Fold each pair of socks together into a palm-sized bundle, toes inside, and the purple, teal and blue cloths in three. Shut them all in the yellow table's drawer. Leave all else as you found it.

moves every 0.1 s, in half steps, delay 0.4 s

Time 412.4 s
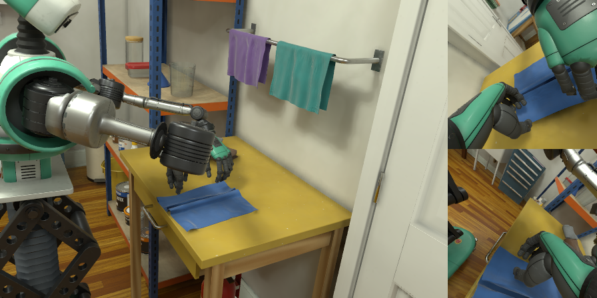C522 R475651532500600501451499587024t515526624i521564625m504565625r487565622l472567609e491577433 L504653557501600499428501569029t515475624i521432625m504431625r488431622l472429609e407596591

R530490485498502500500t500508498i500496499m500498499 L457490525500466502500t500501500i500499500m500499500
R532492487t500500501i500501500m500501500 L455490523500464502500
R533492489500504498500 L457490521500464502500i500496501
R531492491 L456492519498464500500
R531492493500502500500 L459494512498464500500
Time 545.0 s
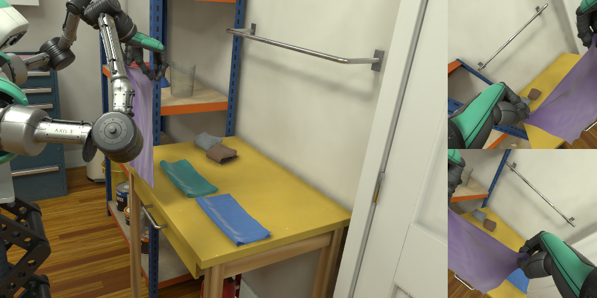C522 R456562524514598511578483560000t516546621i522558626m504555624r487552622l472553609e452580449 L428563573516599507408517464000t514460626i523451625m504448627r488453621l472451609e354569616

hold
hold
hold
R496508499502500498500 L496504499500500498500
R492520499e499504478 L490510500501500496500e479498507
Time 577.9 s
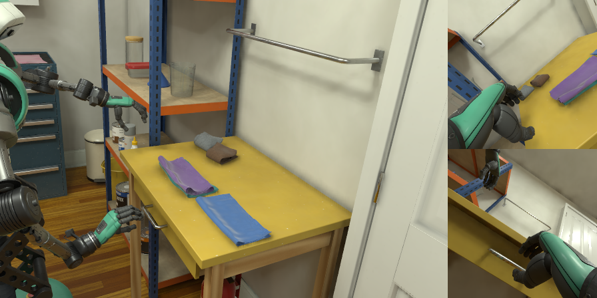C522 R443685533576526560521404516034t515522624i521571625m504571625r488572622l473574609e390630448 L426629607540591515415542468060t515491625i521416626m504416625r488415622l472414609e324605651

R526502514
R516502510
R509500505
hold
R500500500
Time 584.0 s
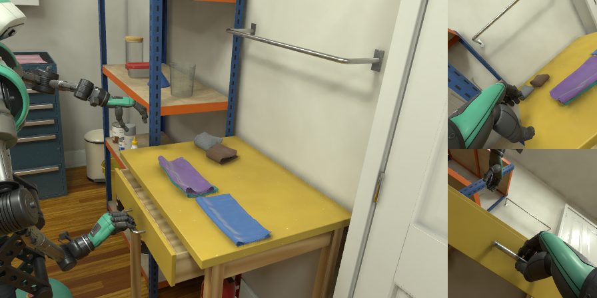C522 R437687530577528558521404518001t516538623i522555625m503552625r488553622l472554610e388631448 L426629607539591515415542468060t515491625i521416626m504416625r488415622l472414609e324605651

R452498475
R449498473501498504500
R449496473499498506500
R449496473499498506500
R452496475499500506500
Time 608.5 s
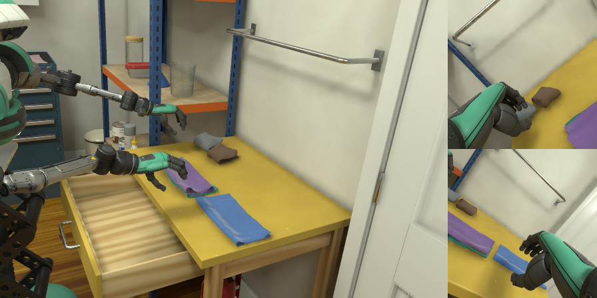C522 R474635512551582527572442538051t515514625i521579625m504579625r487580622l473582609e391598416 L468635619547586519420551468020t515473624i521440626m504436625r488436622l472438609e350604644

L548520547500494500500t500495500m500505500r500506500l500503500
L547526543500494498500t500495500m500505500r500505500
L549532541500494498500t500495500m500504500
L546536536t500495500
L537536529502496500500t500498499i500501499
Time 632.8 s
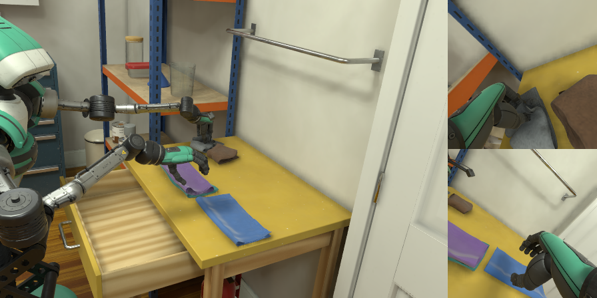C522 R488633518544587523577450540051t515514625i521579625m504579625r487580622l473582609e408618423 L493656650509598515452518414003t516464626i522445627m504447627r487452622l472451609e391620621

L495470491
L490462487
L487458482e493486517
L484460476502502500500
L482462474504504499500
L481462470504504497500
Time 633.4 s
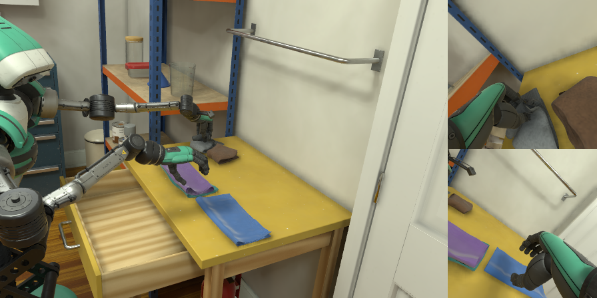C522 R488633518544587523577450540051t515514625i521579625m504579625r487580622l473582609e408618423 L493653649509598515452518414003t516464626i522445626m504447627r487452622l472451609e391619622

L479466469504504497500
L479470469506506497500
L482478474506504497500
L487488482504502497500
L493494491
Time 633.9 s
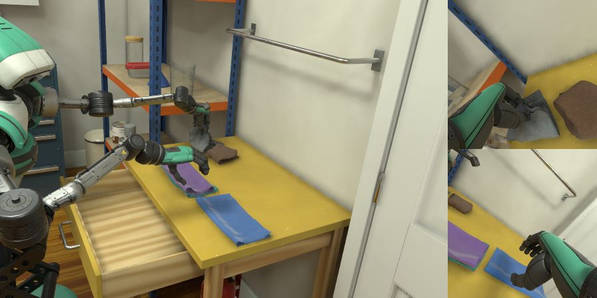C522 R489633518544587523577450540051t515514625i521579625m504579625r487580622l473582609e408618423 L489643643510598518450520416003t516464626i522445626m504447627r487452622l472451609e388617627

hold
hold
hold
hold
hold
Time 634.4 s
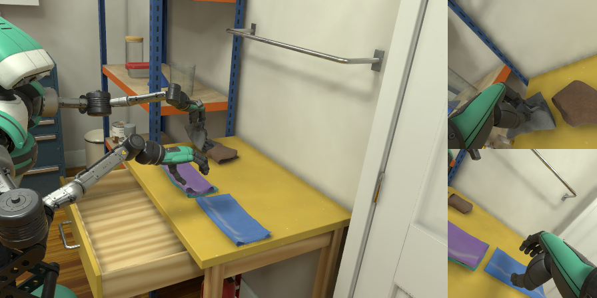C522 R488633518544587523577450540051t515514625i521579625m504579625r487580622l473582609e408618423 L485638637513597521448525418003t516464626i522445627m504447627r487452622l472451609e385618630

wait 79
L495490497500502500500
L491480491502504500500
L485464484504504497500
L479452479506506497500
L474446474507508495500
L470448472507508495500
L468448473505510495500
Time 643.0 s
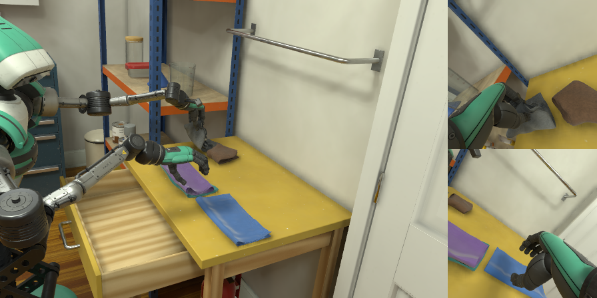C522 R489633518544587523577450540051t515514625i521579625m504579625r487580622l473582609e408618423 L485636636514597521447525419003t516464626i522445627m504447627r487452622l472451609e385618630

L467448471506510497500e484482517
L465450469508512497500
L463452469507512495500
L459458470505512495500
L459458470505512495500
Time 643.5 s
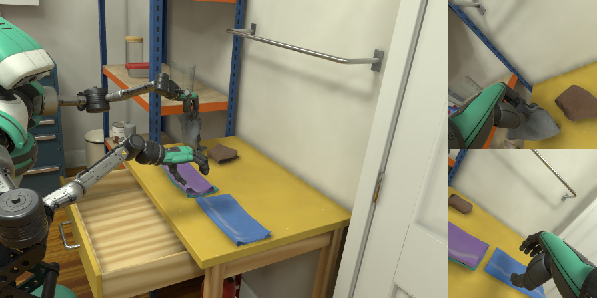C522 R488633518544587523577450540051t515514625i521579625m504579625r487580622l473582609e408618423 L478623630520595525443532424003t516464626i522445627m504447627r487452622l472451609e382616634

L457462468505512495500
L454464466505510495500
L451466467503510495500
L449466467504510497500e486486514
L449472467504510497500
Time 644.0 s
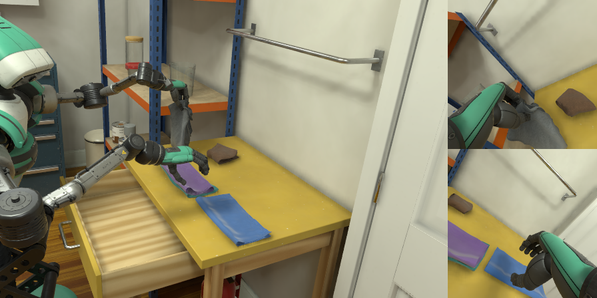C522 R488633518544587523577450540051t515514625i521579625m504579625r487580622l473582609e408618423 L469611622527592529437539433003t516463626i522445627m504447627r487452622l472451609e378613638

L448476465504510497500
L452482461502510498500
L453486459502510500500
L456490452500510500500
L460490447500510500500e505476495
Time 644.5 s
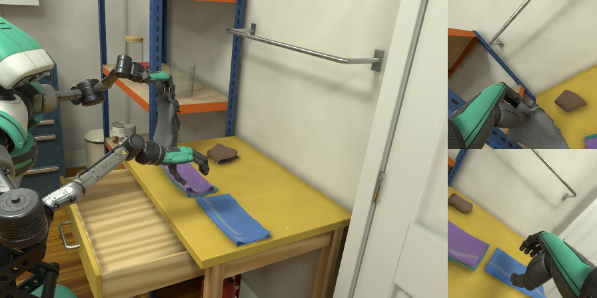C522 R488633518544587523577450540051t515514625i521579625m504579625r487580622l473582609e408618423 L456602614533589530433545441002t516463626i522445627m504447627r487452622l472451609e374611642

L465492443500508500500e500448500
L467494442500508500500e496434501
L469498442500508500500e497434496
L473500441500508500500e501438492
L477504439498506502500e511444480
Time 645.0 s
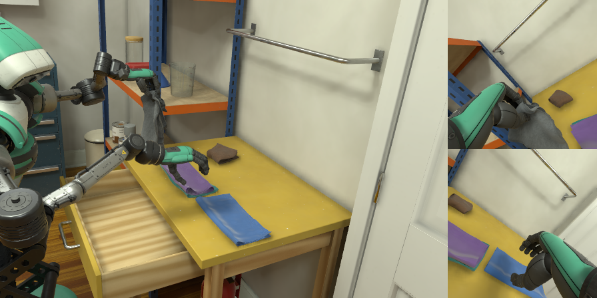C522 R488633518544587523577450540051t515514625i521579625m504579625r487580622l473582609e408618423 L445599602538588527429547448002t516463626i522445627m504447627r487452622l472451609e374609642

L480508434497506505500e516448475
L484512432497506505500e522452468
Re500502500 L486516433497506507500e523460466
L488516437497506507500e523464464
L491520443495504507500e521466462
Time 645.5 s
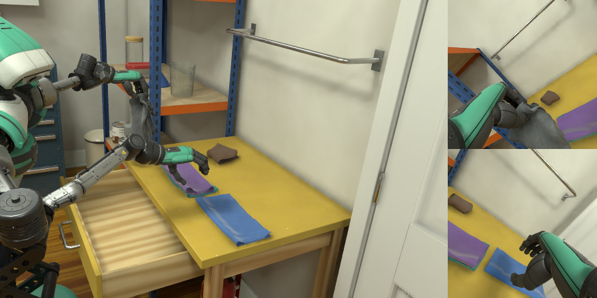C522 R488633518544587523577450540051t515514625i521579625m504579625r487580622l473582609e408618423 L438598588540588526426548452002t516463626i522445627m504447627r487452622l472451609e374592640

L494526448495502507500e517468465
L495530452497502507500e513468468
L496538458497502507500e511472468
L498546460495500507500e509470468
L499554466493500509500e506472471
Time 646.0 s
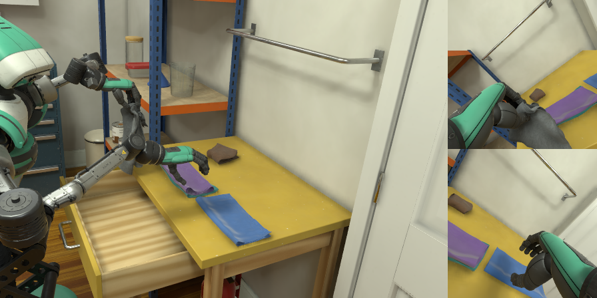C522 R488633518544587523577450540051t515514625i521579625m504579625r487580622l473582609e408618423 L434603569536591521421542455002t517463626i522445627m504447627r487452622l472451609e380582631

L499556470495500509500e504472473
L501546480495500507500e503480477
L502532488497500505500e502488486
L501514494
hold
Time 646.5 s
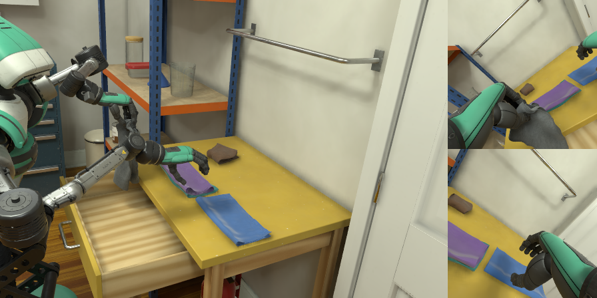C522 R488633518544587523577450540051t515514625i521579625m504579625r487580622l473582609e408618423 L433614558531594517419535454002t517463626i522445627m504447627r487452622l472451609e383574622

hold
hold
hold
hold
hold
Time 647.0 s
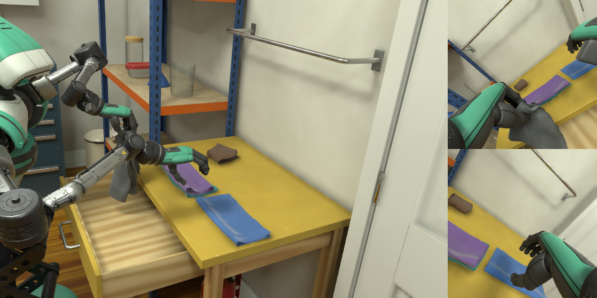C522 R488633518544587523577450540051t515514625i521579625m504579625r487580622l473582609e408618423 L433622555527595515418531453002t517463626i522445627m504447627r487452622l472451609e384571619

hold
hold
hold
hold
hold
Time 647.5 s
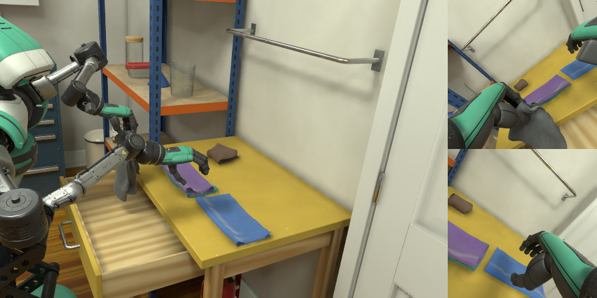C522 R488633518544587523577450540051t515514625i521579625m504579625r487580622l473582609e408618423 L433622555527595515417531453002t517463626i522445627m504447627r487452622l472451609e384571619

hold
hold
hold
hold
hold
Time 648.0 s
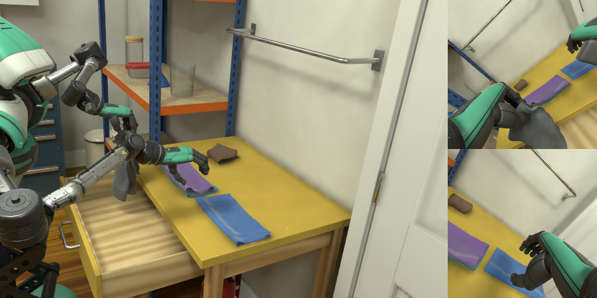C522 R488633518544587523577450540051t515514625i521579625m504579625r487580622l473582609e408618423 L433622555527595515417531453002t517463626i522445627m504447627r487452622l472451609e384571619

hold
hold
L498500498500506500500
L498500498500510502500
L495500497498518502500
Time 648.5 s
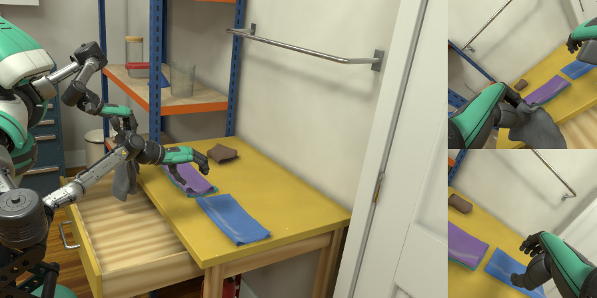C522 R488633518544587523577450540051t515514625i521579625m504579625r487580622l473582609e408618423 L433622555527595515417531453002t517463626i522445627m504447627r487452622l472451609e384571619

L495498493498524502500
L495498491498528502500
L495498491500530502500
L495500491500530502500
L495500491498530502500e478508530
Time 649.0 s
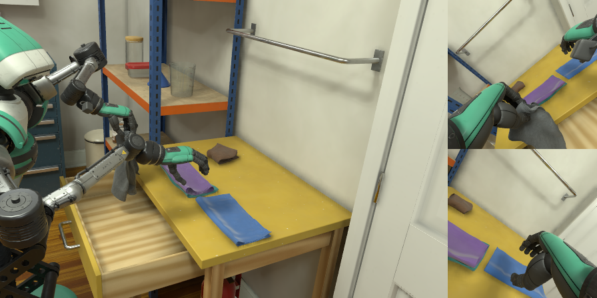C522 R488633518544587523577450540051t515514625i521579625m504579625r487580622l473582609e408618423 L432622554528595512413530461002t517463626i522445627m504447627r487452622l472451609e382572621

L495498491498530502500
L493498491498530502500
L493500491500530502500
L495500493500530502500
L497498492501528504500
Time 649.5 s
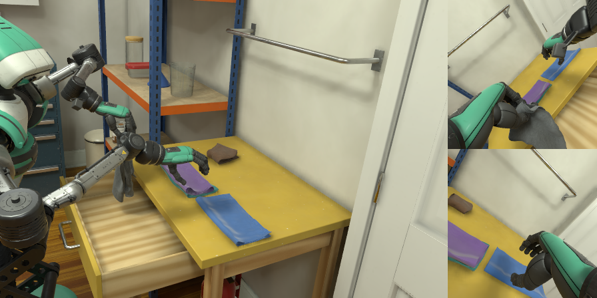C522 R489633518544587523577450540051t515514625i521579625m504579625r487580622l473582609e408618423 L431622551528596504405528485002t517463626i522445627m504447627r487452622l472451609e378574629

L495498491499528504500
L495498491498530502500
L495500491500530502500
L497500490501530504500e486510512
L497500490501530504500e484508515
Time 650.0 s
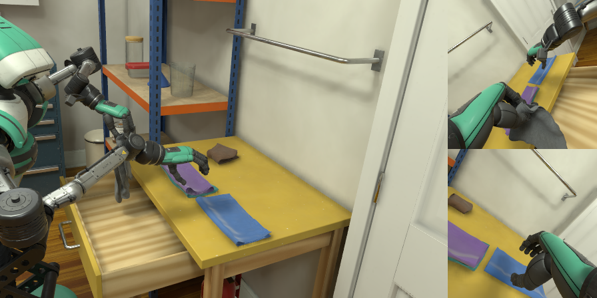C522 R488633518544587523577450540051t515514625i521579625m504579625r487580622l473582609e408618423 L430622549526597498404526511002t517463626i522445627m504447627r487452622l472451609e373578636

L495500491501530504500
L495500491501528504500
L495500491500528502500
L495502491502530502500
L495502491503530504500
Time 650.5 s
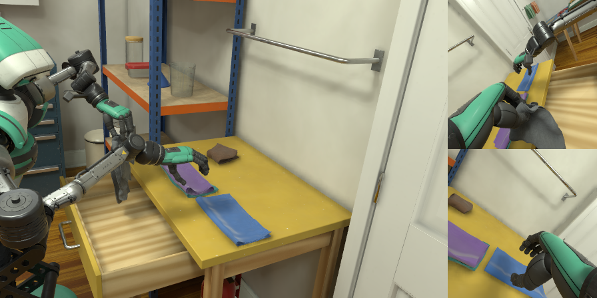C522 R488633518544587523577450540051t515514625i521579625m504579625r487580622l473582609e408618423 L428622546521597491410523537002t517463626i522445627m504447627r487452622l472451609e369582641

L497502490503530504500
L497504490503530504500
L494504489503530504500
L494502489503528504500
L496504488503528504500e511506494
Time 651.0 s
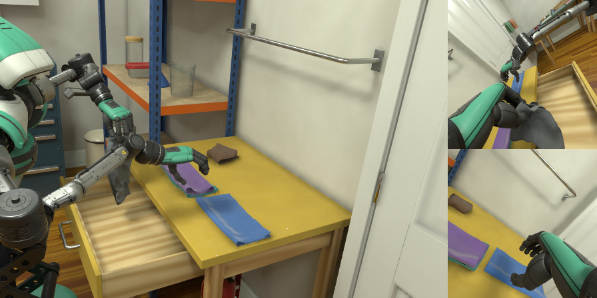C522 R488633518544587523577450540051t515514625i521579625m504579625r487580622l473582609e408618423 L427622543516598488422520559002t517463626i522445627m504447627r487452622l472451609e368585643

L497504490502528502500
L497504490502528502500
L495504493502522502500
L497502494502514502500
hold
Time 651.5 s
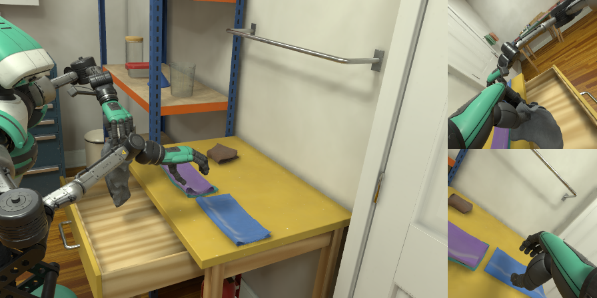C522 R488632518544587523577450540051t515514625i521579625m504579625r487580622l473582609e408618423 L426623540510599487440516578002t517463626i522445627m504447627r487452622l472451609e370588642

hold
hold
hold
hold
hold
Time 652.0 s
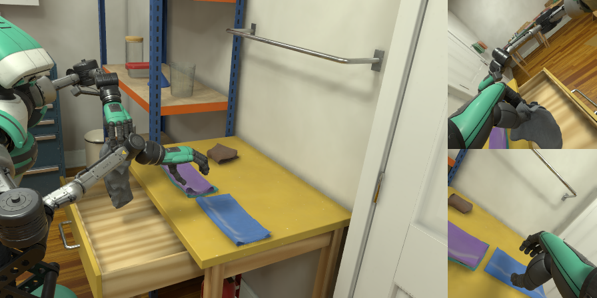C522 R489633518544587523577450540051t515514625i521579625m504579625r487580622l473582609e408618423 L425624539507599487451514586002t517463626i522445627m504447627r487452622l472451609e373590641

hold
hold
hold
hold
hold
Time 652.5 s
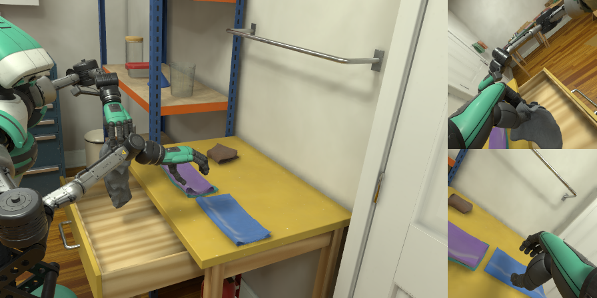C522 R488633518544587523577450540051t515514625i521579625m504579625r487580622l473582609e408618423 L425624539507599487451514586002t517463626i522445627m504447627r487452622l472451609e372590641

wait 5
L496506503
L495512507
L490522512
L486530516
L485534520
L483534523
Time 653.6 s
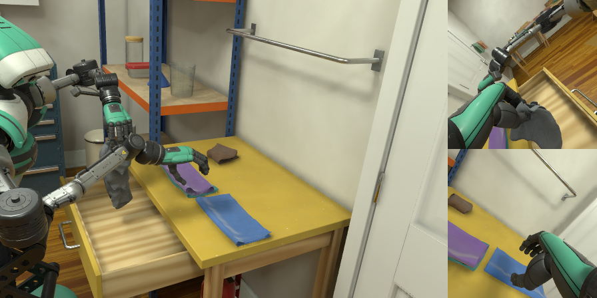C522 R488633518544587523577450540051t515514625i521579625m504579625r487580622l473582609e408618423 L425625539507599487451514586002t517463626i522445627m504447627r487452622l472451609e372591641

L484534527
L484532527e470512519
L484530529
L484530529
L482530529
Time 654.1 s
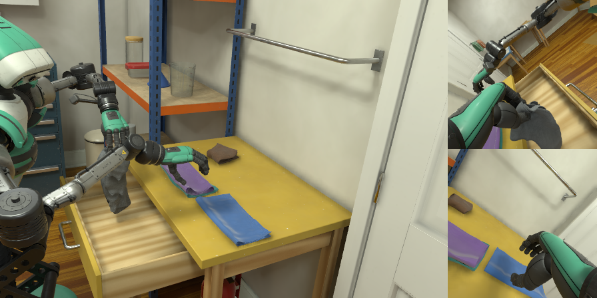C522 R488633518544587523577450540051t515514625i521579625m504579625r487580622l473582609e408618423 L421633544507599487451514586002t517463626i522445627m504447627r487452622l472451609e368595645

L482528531502502502500
L480528531
L482526531502500502500
L482526531504500501500
L482526531507500503500
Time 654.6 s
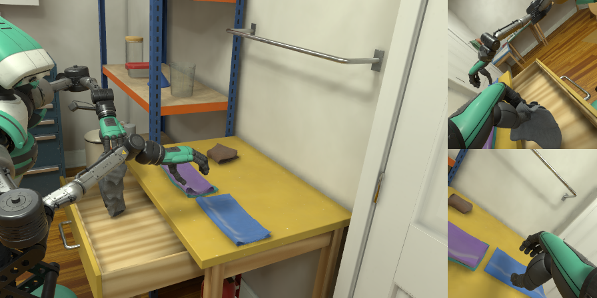C522 R488633518544587523577450540051t515514625i521579625m504579625r487580622l473582609e408618423 L417641552507599487451514586002t517463626i522445627m504447627r487452622l472451609e359599650

L482526531
L480524531505500503500
L481524533505500503500
L482524531507500503500
L482524531507500503500
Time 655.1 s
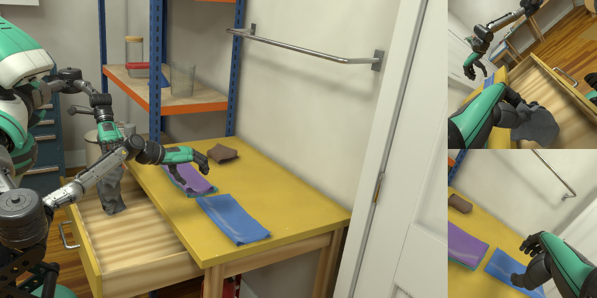C522 R488633518544587523577450540051t515514625i521579625m504579625r487580622l473582609e408618423 L412649560505599491451511587002t517463626i522445627m504447627r487452622l472451609e350603654

L480524531507500505500
L481524533507500505500
L482526531509500505500
L482528529509500505500
L484528529509500505500
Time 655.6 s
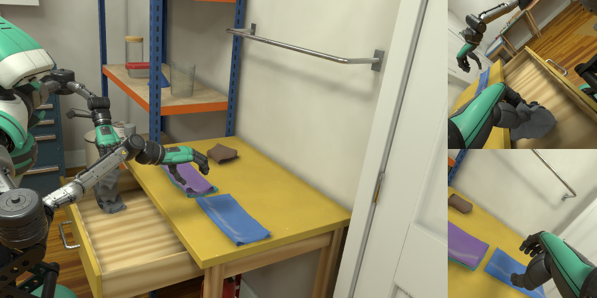C522 R488633518544587523577450540051t515514625i521579625m504579625r487580622l473582609e408618423 L408655568503600495451506587002t517463626i522445627m504447627r487452622l472451609e341605656

L486528528509500505500
L485526524509500505500
L489520518509500505500
L492514513507500503500
L497508507
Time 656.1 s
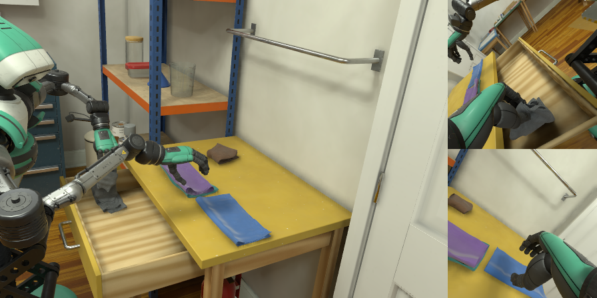C522 R488633518544587523577450540051t515514625i521579625m504579625r487580622l473582609e408618423 L402662577498600502451497587002t517463626i522445627m504447627r487452622l472451609e334607656

hold
hold
hold
hold
L499500496504500501500
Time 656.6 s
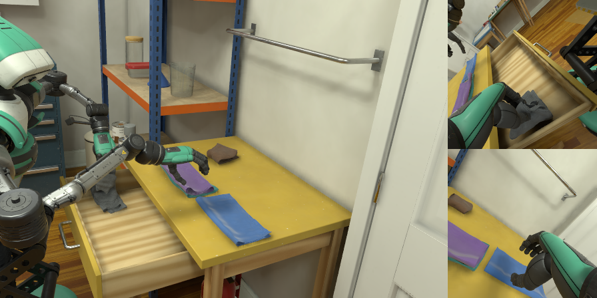C522 R488633518544587523577450540051t515514625i521579625m504579625r487580622l473582609e408618423 L400667581496600507451491587002t517463626i522445627m504447627r487452622l472451609e332607657

L501504494509500505500e530490497
L504508487516500510500
L506512483522500513500
L509518480526500514500
L511520480529500516500
